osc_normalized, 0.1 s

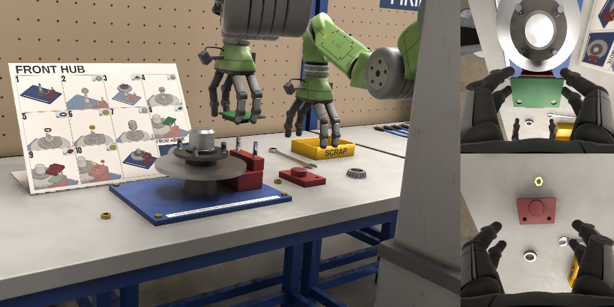R 517 -303 111, 0 0 -100, 100 -3 0, 115, tips 19 -66 147, 18 65 147, -18 65 146, -18 -66 147. L 525 -70 180, 1 0 -100, 100 -1 1, 74, tips 18 45 147, 18 -45 147, -18 -52 146, -18 51 146. Base. Camera -394 571 364, 80 -55 -24, -56 -83 5

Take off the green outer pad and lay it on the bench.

[0.000, 0.000, 0.000, 0.000, 0.000, 0.000, -0.82, 0.000, 0.000, 0.000, 0.000, 0.000, 0.000, 0.000, 0.000, 0.000, 0.000, 0.000, 0.000, -0.003, 0.036, 0.095, 0.000, 0.000, 0.000, -0.16, 0.000, 0.000, 0.000, 0.000, 0.000, 0.000, 0.000, 0.007, 0.000, 0.000, -0.006, 0.000, 0.000, 0.000, 0.000]
